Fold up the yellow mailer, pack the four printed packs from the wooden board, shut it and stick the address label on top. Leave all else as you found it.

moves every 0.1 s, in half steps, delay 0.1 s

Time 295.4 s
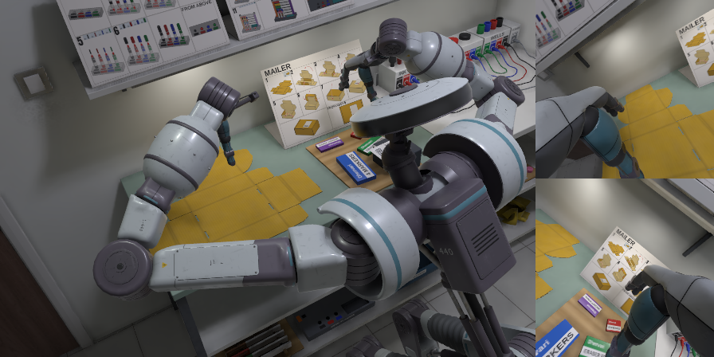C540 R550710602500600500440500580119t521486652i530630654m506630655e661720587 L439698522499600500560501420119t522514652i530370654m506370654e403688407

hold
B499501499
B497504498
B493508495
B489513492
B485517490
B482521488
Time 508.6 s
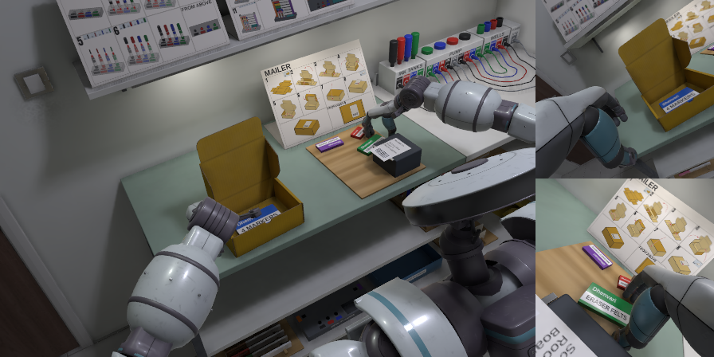C540 R570761607499600501434499575072t521512653i530604654m506604654e676708513 L436719455491599515551517415059t522482653i530402655m506402655e417692317

Rt500506500i500495500m500495500
Ri500495500m500495500
R500504500i500495500m500495500
Rt500505500i500495500m500495500
Ri500495500m500495500
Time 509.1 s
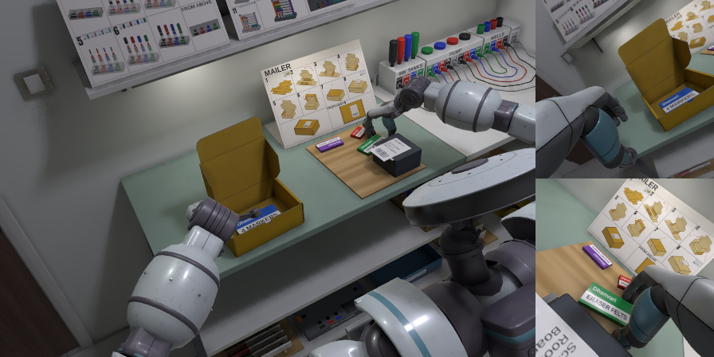C540 R571761606499600501434499575063t521514653i530597655m506598654e676708513 L436719455491599515551517415059t522482653i530402655m506402655e417692317

Rt500505500i500495500m500495500
Ri500495500m500495500
Rt500505500i500495500m500495500
Rt501506500i500495500m500495500
Ri500495500m500495500
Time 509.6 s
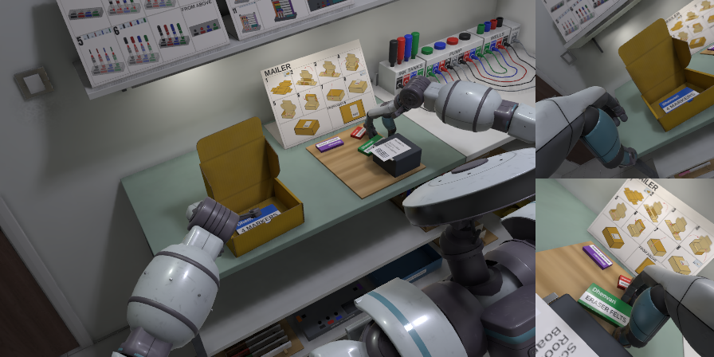C540 R571761606499600501434499575053t521516653i529590655m506590654e676708513 L436719455491599515551517415059t522482653i530402655m506402655e417692317

Rt500506500i500495500m500495500
Rt500502500i501500500m500495500
Rt501508499i500497499m500499499
Rt501516498i500493498m500498498
Rt502522497i500489497m500496498
Ri500490498
Ri500488498m500494499
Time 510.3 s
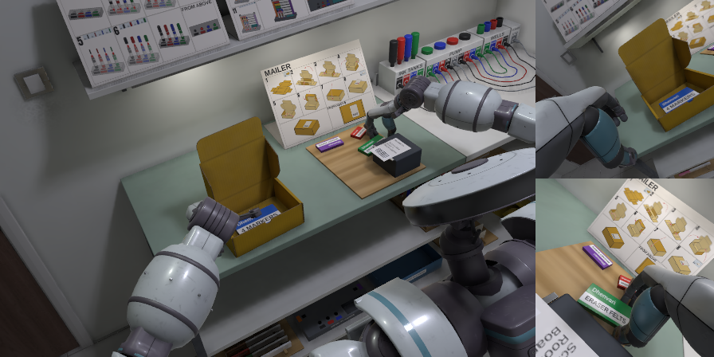C540 R571761606499600501434499575047t521519653i530586654m506586654e676708513 L436719455491599515551517415059t522482653i530402655m506402655e417692317

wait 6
R500502500
hold
R499494502
R499482502
R500460500
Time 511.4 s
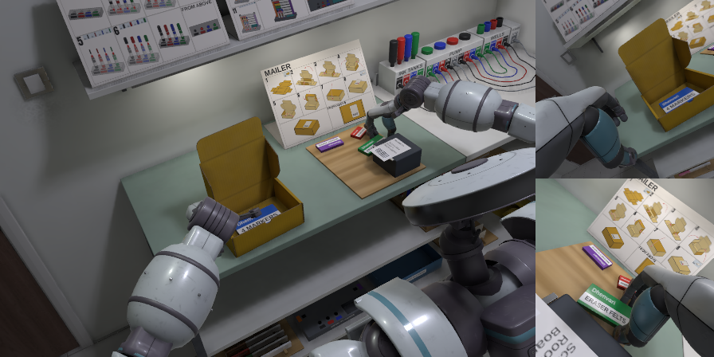C540 R571761606499600501434499575046t521519653i530585655m506586654e676708513 L436719455491599514551517415059t522482653i530402655m506402655e417692317

R501438498
R499418497e498470504
R495406493e495462506
R488410480e498464504
R477428463498502499500e499472502
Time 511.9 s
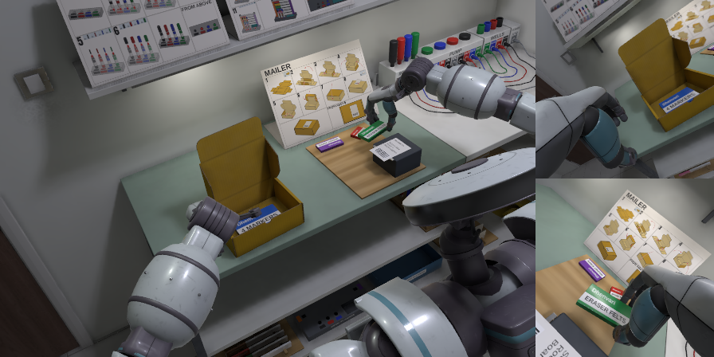C540 R570742605499600501434498575046t521519653i530585655m506586654e676703514 L436719455491599514551517415059t522482653i530402655m506402655e417692317

R465450441e503480499
R453472421500504500500e503488499
R444488408500504500500e500494500
R441496401500504500500e500496500
R440498399498504499500e491496504
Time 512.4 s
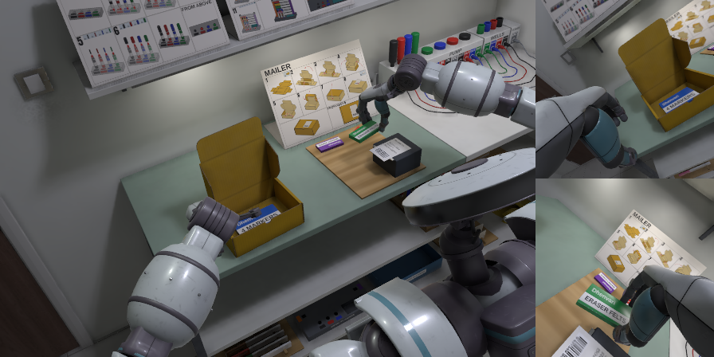C540 R559733588499600501436498577046t521519653i530585655m506586654e677698513 L436719455491599514551517415059t522482653i530402655m506402655e417692317

R440500399498504499500e482496509
R437498400498504499500e476496512
R438498398500504500500e473496513
R440498399500506500500e470496514
R440498399e458496516
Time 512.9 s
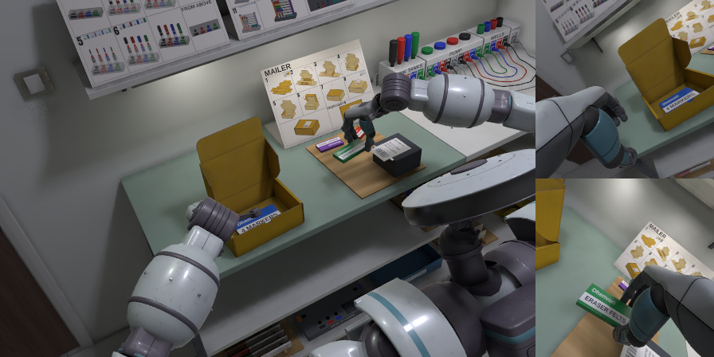C540 R544733562499600502439498579046t521519653i530585655m506586654e673697515 L436719455491599514551517415059t522482653i530402655m506402655e417692317

R440498399498504499500e450492519
R438500398498504499500e444494520
R437500400498504499500e434496522
R436498403498504499500e427496523
R430500409498504499500e418490523
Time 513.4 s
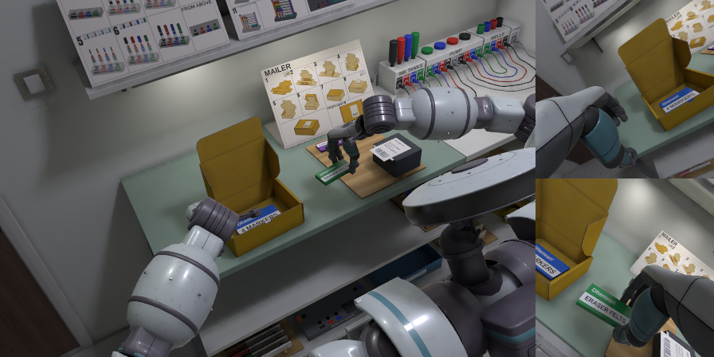C540 R528732536499600502442498582046t521519653i530585655m506586654e660696520 L436719455491599514551517415059t522482653i530402655m506402655e417692317

R423502414500504500500e403494521
R414502423500504500500e395492519
R406504430498504499500e383494516
R400504436500504500500e377494510
R398504440500504500500e374498504
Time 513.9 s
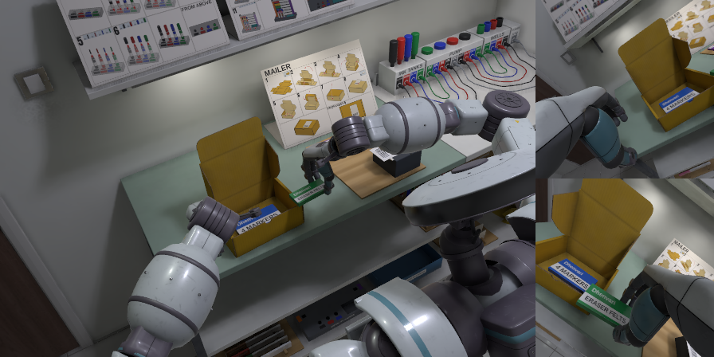C540 R507733516500600501446499584046t521519653i530585655m506586654e635694525 L436719455491599514551517415059t522482653i530402655m506402655e417692317

R399506447500504500500e378496497
R398506458e383496491
R396510475502502501500e394498487
R395512494e398504483
R400514511e414506482
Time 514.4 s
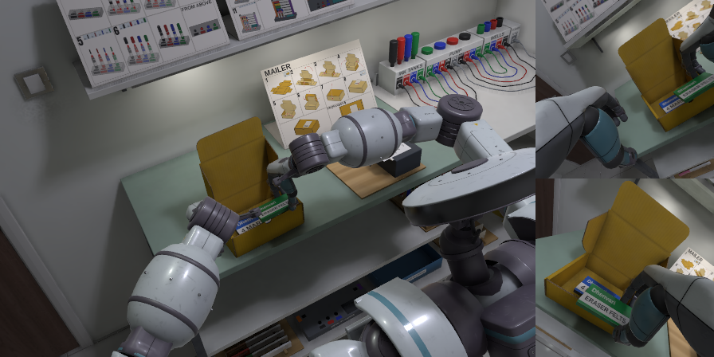C540 R481735506500600501448499586046t521519653i530585655m506586654e605693524 L436719455491599514551517415059t522482653i530402655m506402655e417692317

R410514521499500502500e428506483
R429510524
R451508520
R473504513
R488502505
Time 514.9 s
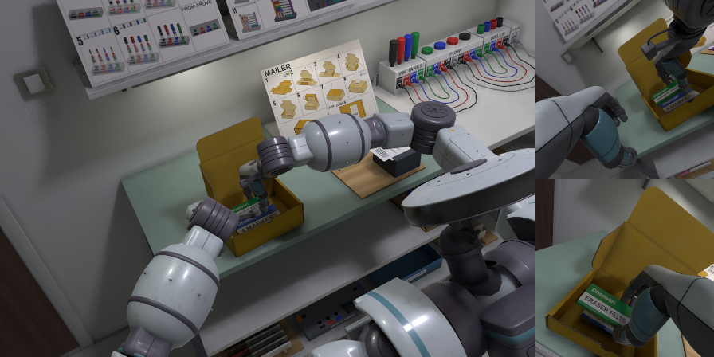C540 R463737510500600500448500586046t521519653i530586655m506586654e587694520 L436719455491599514551517415059t522482653i530402655m506402655e417692317

hold
hold
R502500501
hold
hold
R502500501
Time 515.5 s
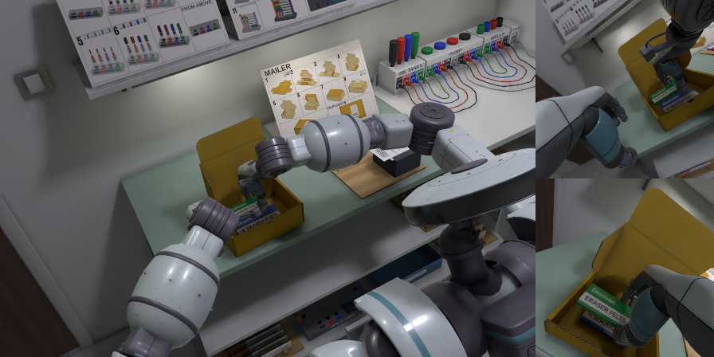C540 R461738510499600501448499586046t521519653i530585655m506586654e586695520 L436719455491599514551517415059t522482653i530402655m506402655e417692317

hold
hold
hold
R497514505
R494532511
R493560514e498528499
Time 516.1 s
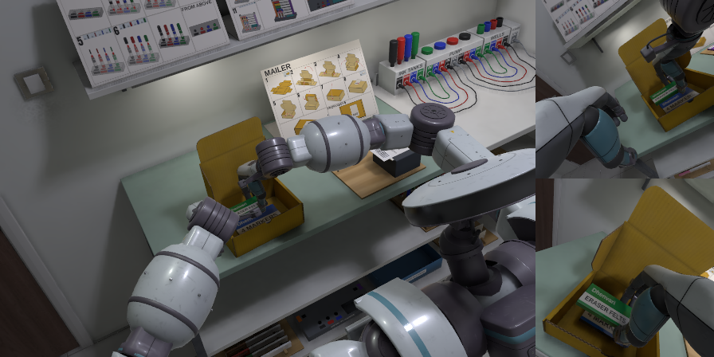C540 R461739511499600501448499586046t521519653i530585655m506586654e586695520 L436719455491599515551517415059t522482653i530402655m506402655e417692317

R493578514e503536499
R495580509e501538498
R499566502
R501540498
R501522498
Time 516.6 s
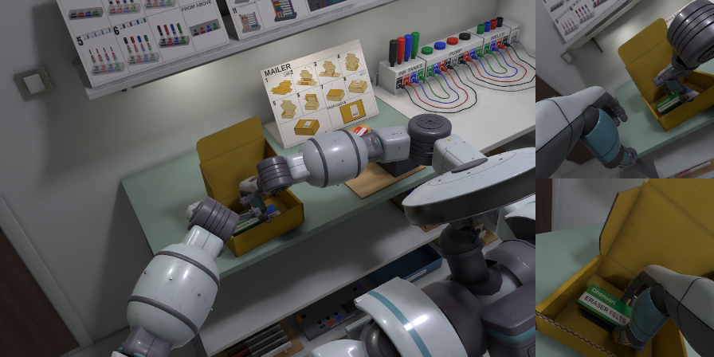C540 R460757513500600501448499586046t521519653i530585655m506586654e586704519 L436719455491599514551517415059t522482653i530402655m506402655e417692317

hold
R500502500
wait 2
Rt501510499i499494499m500497499
Rt500501500i500500501m500499500
Rt500499500i500501500m500501500
hold
Rt500500499i500501500m500501500
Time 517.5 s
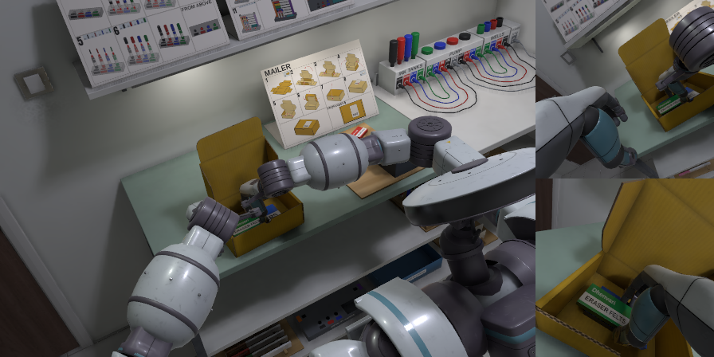C540 R460758513499600501448499586050t521517653i530587655m506587655e587705519 L436719455491599514551517415059t522482653i530402655m506402655e417692317

Rt500499500i500501500m500501500
Rt500496500i500506500m500505500
Rt500493500i500514499m500512500
Rt500495500i500517499m500512500
Rt500499500i500514499
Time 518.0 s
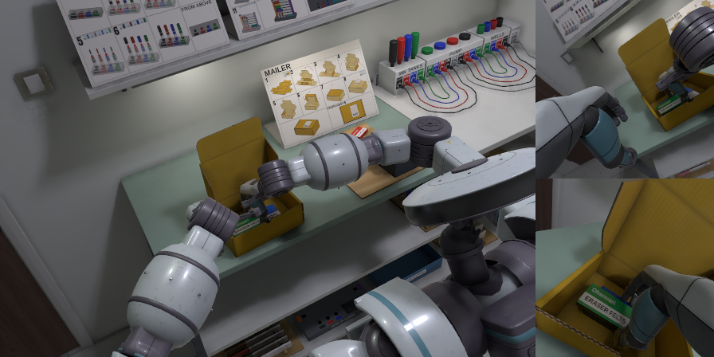C540 R460758513499600501448499586064t521512653i530597655m506596655e587706519 L436719455491599514551517415059t522482653i530402655m506402655e417692317

Rt500502500i500502500
Rt500504501i500496501
hold
Rt500503500
R500498500i500499500
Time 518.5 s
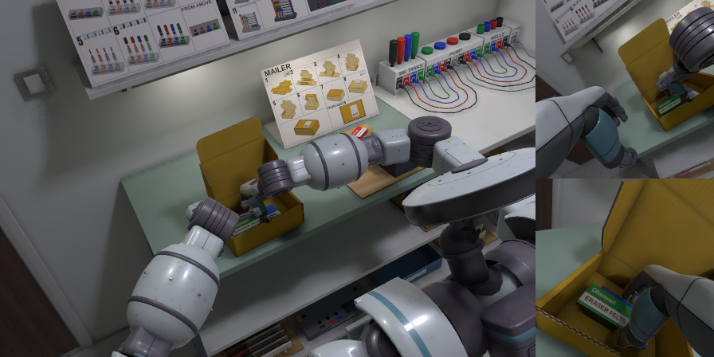C540 R460758513499600501448499586066t521514654i530601655m506601655e586706519 L436719455491599514551517415059t522482653i530402655m506402655e417692317

R500494500
R500480500
R500464500
R500446500e499468502
R500436500e499460502
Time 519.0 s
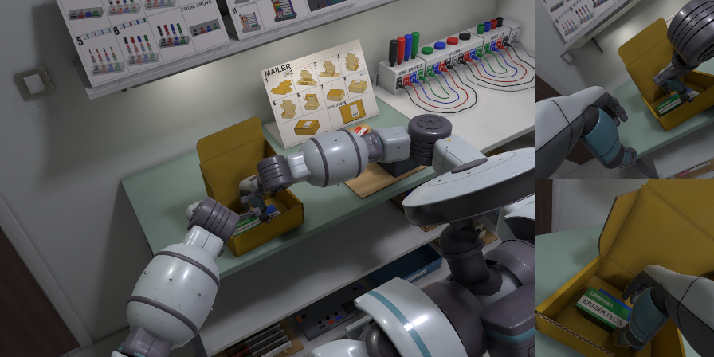C540 R460753513499600501448499586064t521516653i530600655m506601655e586704519 L436719455491599514551517415059t522482653i530402655m506402655e417692317

R500436500e497462501
R499450502
R499470502
hold
R500496500
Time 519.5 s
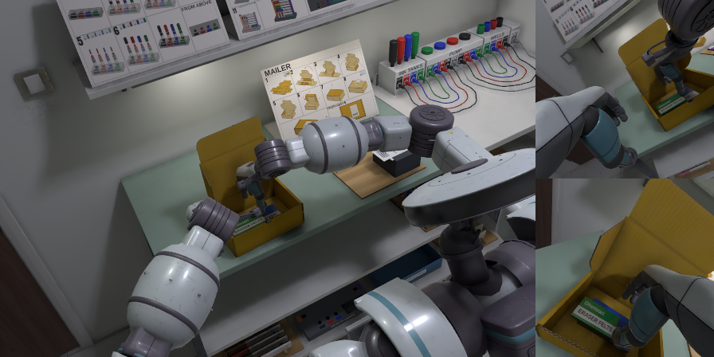C540 R460741513499600501448499586064t521516653i530600655m506601655e586697520 L436719455491599515551517415059t522482653i530402655m506402655e417692317

hold
hold
hold
R511498492
R524494483t500501500i500499500m500499500
R544486471
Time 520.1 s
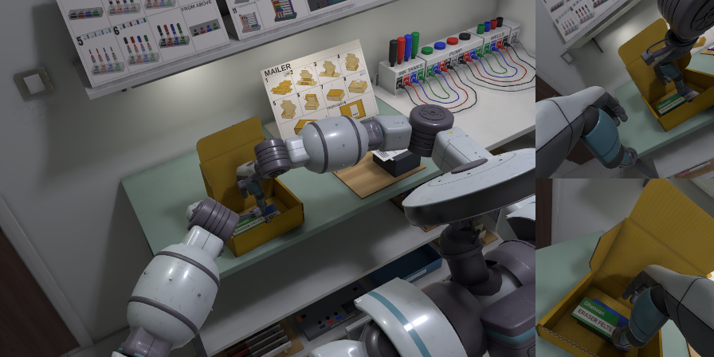C540 R460740513499600501448499586064t521516653i530600655m506601655e586696520 L436719455491599514551517415059t522482653i530402655m506402655e417692317

R562480463e545488512
R580478463e560484515
R593478470501498498500e572486517
R599482491499496497500e584494517
R601484514499494497500e598496515
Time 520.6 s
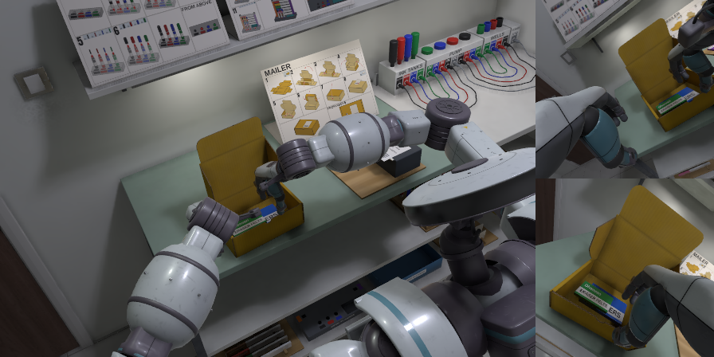C540 R477736505499600502448498585063t521516653i530599655m506600655e599694523 L436719455491599515551517415059t522482653i530402655m506402655e417692317

R601488539499492497500e613494512
R601492553499490497500e622498508
R597492564499490497500e623500501
R592494571499492497500e615502495
R582496581501492498500e607504490
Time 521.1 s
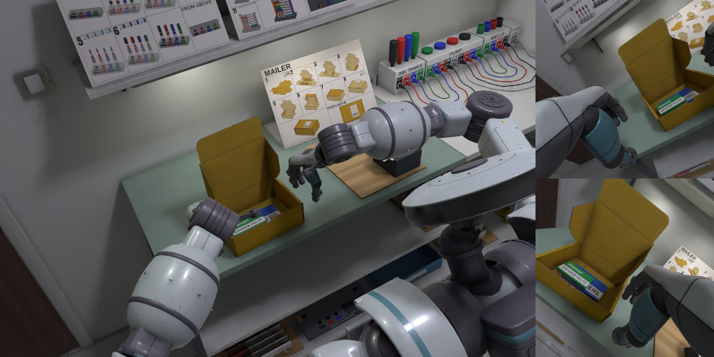C540 R500733512499600502443498582063t521516653i530599655m506600655e628694526 L436719455491599515551517415059t522482653i530402655m506402655e417692317

R570498591502490496500e594506488
R558500600502490496500e579506487
R548500606501490498500e566506487
R546502610501490498500e557506487
R546502610501492498500e549506488
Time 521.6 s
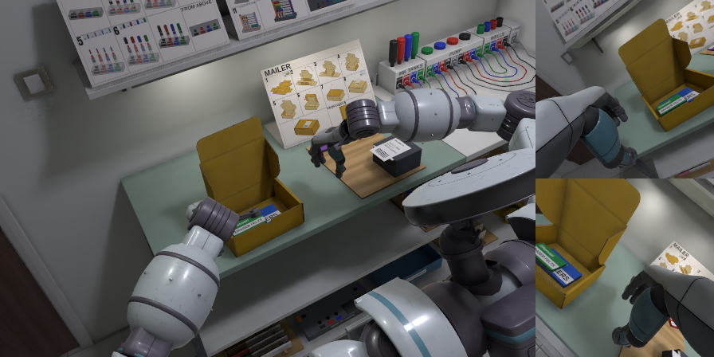C540 R519732537502600504435498576063t521517653i530599655m506600655e650695523 L436719455491599515551517415059t522482653i530402655m506402655e417692317

R546500610503492499500e540506489
R544502609502490501500e537506490
R544502611502490501500
R544500611503490499500
R546500610503492499500
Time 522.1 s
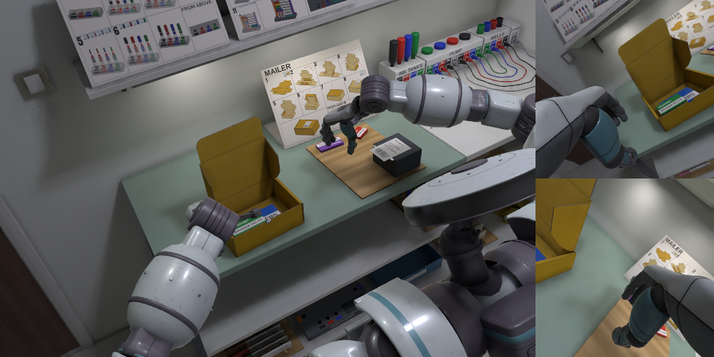C540 R530733562502600504429499571063t521516653i530599655m506600655e660696520 L436719455491599515551517415059t522482653i530402655m506402655e417692317

R546502610503492499500e505502498
R546504610503490499500
R544502609503490499500
R544502609503490499500
R543502608503492499500e476498508
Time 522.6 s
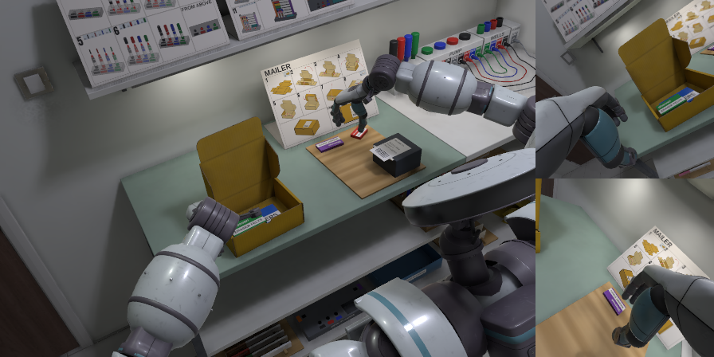C540 R543733593503600506423499564063t521516653i530599655m506600655e660698520 L436719455491599515551517415059t522482653i530402655m506402655e417692317

R540512600503492499500
R535520588503494499500
R526536566503494499500
R517542545503496499500
R509542523
